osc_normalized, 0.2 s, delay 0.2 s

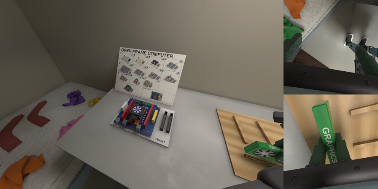R 250 -482 90, 0 0 -100, 86 -51 0, 20. L 358 460 103, -1 0 -100, 0 -100 0, 110. Base. Camera 220 -15 443, 74 -13 -66, -17 -99 0

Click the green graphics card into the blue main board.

[0.239, 0.146, 0.065, 0.000, 0.000, 0.000, 0.81, 0.000, 0.000, 0.000, 0.000, 0.000, 0.000, -1.00, 0.000, 0.000, 0.000]
